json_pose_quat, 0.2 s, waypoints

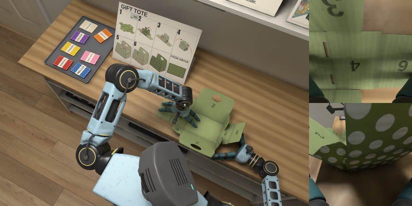R 419 -182 830, 25 95 -17, 97 -25 0, 112, tips 18 -95 113, 19 94 113, -19 93 114, -19 -95 113. L 449 55 795, 0 1 -100, 0 100 1, 112, tips 19 94 113, 19 -95 112, -19 -94 113, -19 94 113. Base. Camera -18 -29 1929, 38 18 -91, 45 -89 1
{"right": {"position": [0.419, -0.182, 0.830], "rotation": [0.395, -0.605, -0.467, -0.510], "gripper": 0.112, "thumb": [0.018, -0.095, 0.113], "index": [0.019, 0.094, 0.113], "middle": [-0.019, 0.093, 0.114], "ring": [-0.019, -0.095, 0.113]}, "left": {"position": [0.449, 0.055, 0.795], "rotation": [0.002, -0.002, 1.000, 0.004], "gripper": 0.112, "thumb": [0.019, 0.094, 0.113], "index": [0.019, -0.095, 0.112], "middle": [-0.019, -0.094, 0.113], "ring": [-0.019, 0.094, 0.113]}, "base": [0.000, 0.000, 0.000]}

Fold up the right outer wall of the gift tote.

{"right": {"position": [0.444, -0.161, 0.826], "rotation": [0.398, -0.603, -0.473, -0.504], "thumb": [0.018, -0.094, 0.113], "middle": [-0.019, 0.094, 0.113], "ring": [-0.019, -0.094, 0.113]}, "left": {"position": [0.448, 0.056, 0.788], "rotation": [0.000, -0.002, 1.000, 0.013], "thumb": [0.019, 0.095, 0.112], "index": [0.019, -0.092, 0.116], "middle": [-0.019, -0.092, 0.115]}}
